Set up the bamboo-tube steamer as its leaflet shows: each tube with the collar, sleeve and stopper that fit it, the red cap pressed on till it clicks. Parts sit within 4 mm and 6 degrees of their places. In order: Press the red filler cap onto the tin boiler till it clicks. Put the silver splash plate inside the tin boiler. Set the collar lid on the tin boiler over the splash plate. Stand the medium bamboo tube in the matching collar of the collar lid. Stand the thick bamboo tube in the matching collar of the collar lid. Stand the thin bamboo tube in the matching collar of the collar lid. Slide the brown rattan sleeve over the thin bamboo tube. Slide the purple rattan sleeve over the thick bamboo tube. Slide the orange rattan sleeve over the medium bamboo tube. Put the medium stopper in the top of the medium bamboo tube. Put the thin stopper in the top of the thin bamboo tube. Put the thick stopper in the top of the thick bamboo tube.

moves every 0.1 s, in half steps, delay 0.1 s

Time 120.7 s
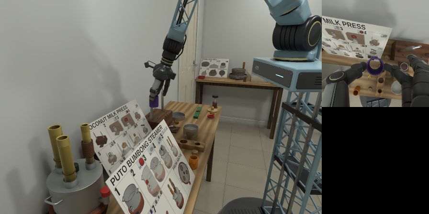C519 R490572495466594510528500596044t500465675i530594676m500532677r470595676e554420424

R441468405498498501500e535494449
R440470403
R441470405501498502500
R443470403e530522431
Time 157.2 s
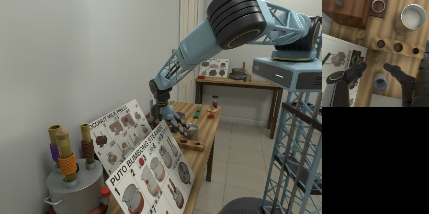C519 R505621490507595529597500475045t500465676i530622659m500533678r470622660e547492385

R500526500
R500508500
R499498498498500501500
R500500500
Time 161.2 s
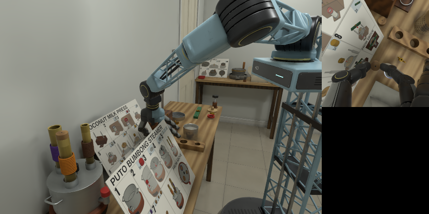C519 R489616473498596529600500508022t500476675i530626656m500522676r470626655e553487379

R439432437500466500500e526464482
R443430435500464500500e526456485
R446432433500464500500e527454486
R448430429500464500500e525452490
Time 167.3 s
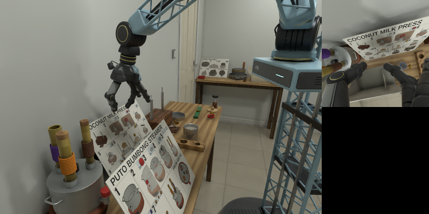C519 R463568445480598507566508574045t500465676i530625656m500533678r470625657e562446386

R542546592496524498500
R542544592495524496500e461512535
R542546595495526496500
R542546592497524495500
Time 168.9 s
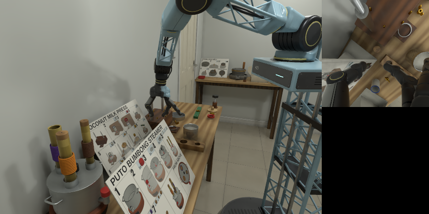C519 R496607519491600503598509519045t500465676i530625656m500533678r470625657e527464428

R512568524496522498500e477556533
R506576508e481562518
R500568500
R499550498
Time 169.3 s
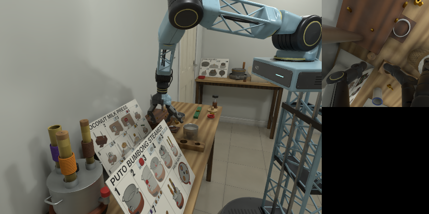C519 R498622523493600502600507506045t500465676i530625656m500533678r470625657e522476437

R501524502
hold
R500500500
hold
Rt500490501i500501499m500496501r500501499
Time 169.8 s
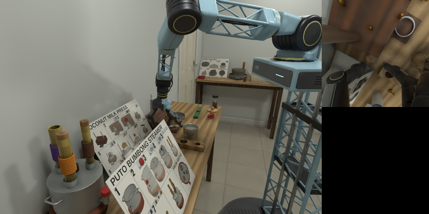C519 R498626523492600502600508506045t500465676i530625656m500533678r470625657e520480438

Rt500487502m500497501
Rt500487501m500497501
Rt500489500m500497501
Rt500490500m500497501
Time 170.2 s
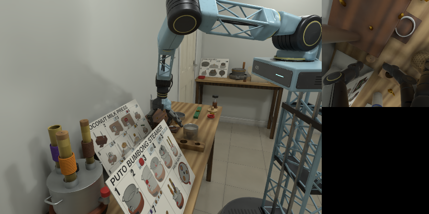C519 R498626523492600502600508506053t500453677i530626656m500530679r470626656e520480438

Rt500490499m500496500
Rt500492499m500495500
Rm500495499
Rm500495500
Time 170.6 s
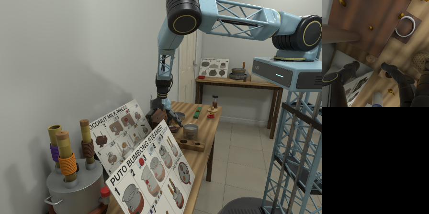C519 R498626523492600502600508506059t500443676i530626656m500525680r470626656e520480438

Rm500495500
Rm500495500
Rm500494499
Rm500495499
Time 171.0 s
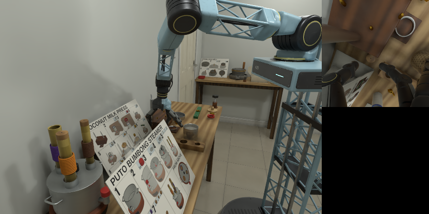C519 R498626523492600502600508506055t500441676i530626656m500519679r470626656e520480438

R500502500m500496499
R499514498500502500500
R497530499
R497540499e495532503
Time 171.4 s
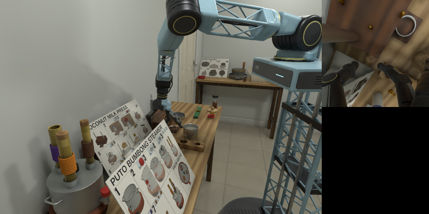C519 R498629523493600502600507505050t500441676i530626656m500515678r470626656e520482439

R498542501501500502500e495536503
R500542500e495536503
R500540500
R500538500
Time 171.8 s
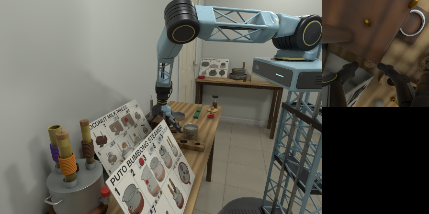C519 R498638523492600502600508506050t500441676i530626656m500515678r470626656e519489440

R501534502
R500518500
hold
hold
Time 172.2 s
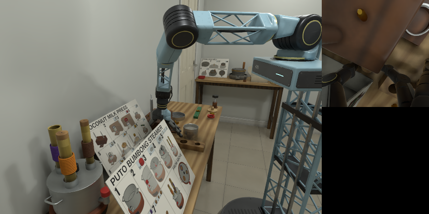C519 R498643523492600502600508505050t500441676i530626656m500515678r470626656e518492441

R500500500
Rt500508500m500493497
hold
Rm500493497
Rm500493497
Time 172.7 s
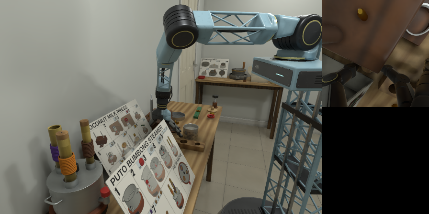C519 R498643523492600502600508505041t500446676i530626656m500510676r470626656e518492441

Rm500493497
Rt500503500m500493497
Rt500504500m500493497
Rt500506500
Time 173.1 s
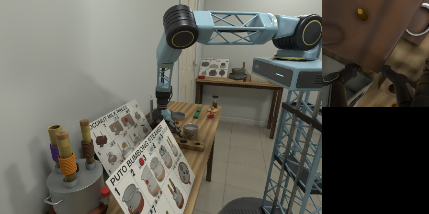C519 R498643523492600502600508505035t500448676i530626656m500506675r470626656e518492441

Rt500507500
Rt500509499
Rt500509499
hold
hold
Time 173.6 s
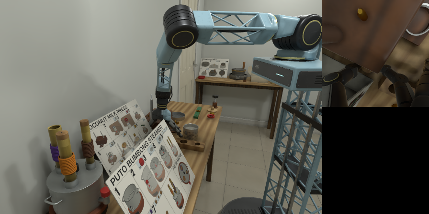C519 R498643523492600502600508505034t500450676i530626656m500507675r470626656e518492441

R500478500e503486493
R500454500e505470489
R500436500e507454485
R502432499e508450487
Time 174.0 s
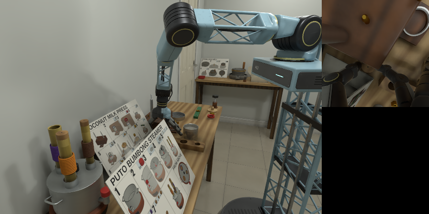C519 R498638523492600502600508506034t500450676i530626656m500508675r470626656e519489440

R500432500e509448489
R500430500e512444489
R498424501e514442488
R502418499499498498500e516444484
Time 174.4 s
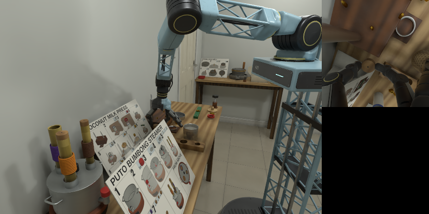C519 R498624523491600503599509505034t500450676i530626656m500508675r470626656e521478437

R494406492499496498500e521434478
R488402479500494500500e528428471
R474410455500494500500e534434454
R463424433499494498500e538448439
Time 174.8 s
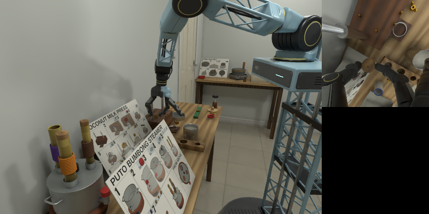C519 R497605522491600502599509508034t500450676i530626656m500508675r470626656e526464433

R452438417499494498500e539462434
R450446413500496500500e539470434
R449454409500496500500e538478435
R448458407500496500500e537482441
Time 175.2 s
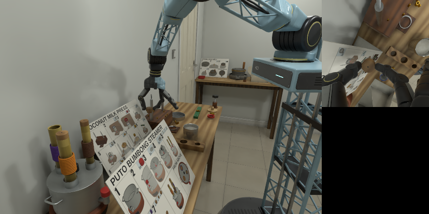C519 R488591506491600502599508512034t500450676i530626656m500508675r470626656e534455419

R447462406500496500500e536486443
R448462407500496500500e535490449
R448462407500494500500e533494453
R448462407e531496457
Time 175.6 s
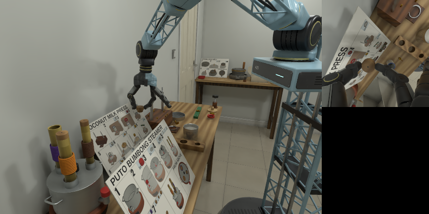C519 R476582484492600502599508515034t500450676i530626656m500508675r470626656e543452404

R448464407498496501500e528500459
R448464407498494501500
R446462408
R445462407498496501500e523502470
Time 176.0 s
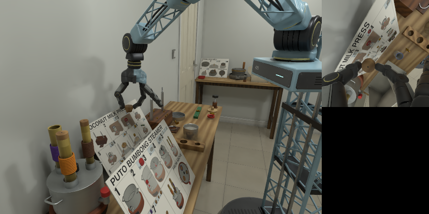C519 R465574464492600501598508518034t500450676i530626656m500508675r470626656e549451396

R447462406498494501500e519508472
R448464407500494500500
R448462407500494500500
R449462409
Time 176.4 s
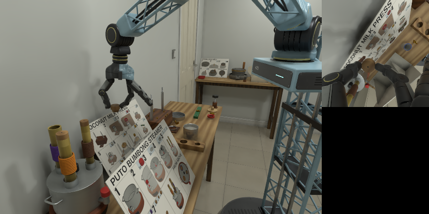C519 R455567447492600501597508521034t500450676i530626656m500508675r470626656e552453392

R448462407498496501500e505512487
R448462407498494501500e501518487
R448462407498494501500e497518492
R448464407498496501500
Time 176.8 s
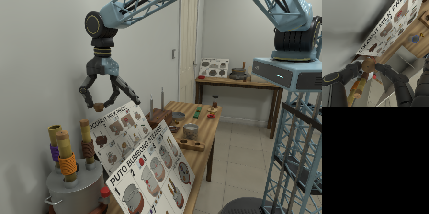C519 R443558425492600501597507525034t500450676i530626656m500508675r470626656e553457388

R448464407498496501500
R448464407
R446466408498496501500e479528512
R448470407498496501500e473534517
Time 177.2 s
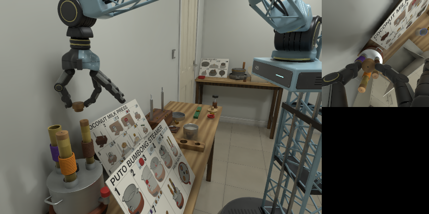C519 R434551408492600501596507527034t500450676i530626656m500508675r470626656e551460389

R452484417498494501500e469538522
R462502431497492502500e468538520
R475524461497494502500
R490534485
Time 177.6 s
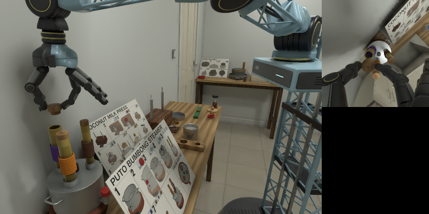C519 R423548390492600501595507531034t500450676i530626656m500508675r470626656e544470394

R499526498
R502510503
hold
hold
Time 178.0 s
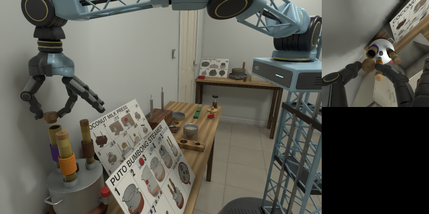C519 R423552389491600500595508531034t500450676i530626656m500508675r470626656e544471394

R494508516
R489516530
R489522530
R494524516
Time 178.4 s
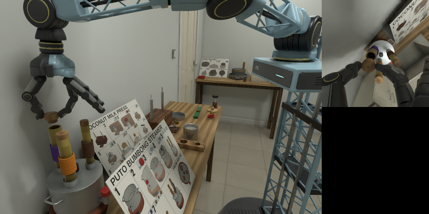C519 R421554393491600500595508532034t500450676i530626656m500508675r470626656e542472395

R501522504
R501518502
R499514503
R498514501
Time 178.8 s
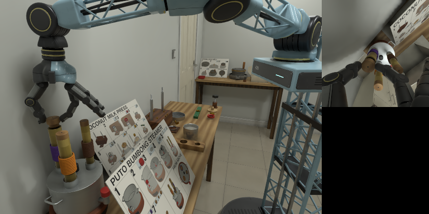C519 R421559394491600500595508532034t500450676i530626656m500508675r470626656e541474396

R500516500
R502518499
hold
hold
